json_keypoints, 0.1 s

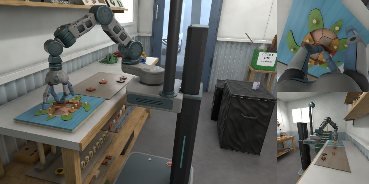R 465 299 883, 0 0 -100, 99 -13 0, 6, tips 0 -12 156, 97 0 156, 0 13 156, -97 0 156. Base. Camera -183 1101 1309, 26 -89 -36, -96 -29 3
{"arm": {"points": [465.1, 299.0, 1002.5, 451.8, 300.2, 882.6, 477.4, 296.8, 882.5], "thumb": [0.0, -11.8, 156.1], "index": [97.1, 0.0, 155.8], "middle": [0.0, 13.1, 156.4], "ring": [-96.9, 0.0, 155.7]}, "base": [0.0, 0.0, 0.000]}

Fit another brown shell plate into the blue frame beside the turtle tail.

{"arm": {"points": [459.9, 333.4, 1001.4, 450.1, 334.8, 881.4, 470.1, 333.5, 881.4], "thumb": [0.0, -0.2, 149.2], "index": [97.2, 0.0, 155.7], "middle": [0.0, -6.9, 144.4], "ring": [-97.0, 0.0, 155.7]}}
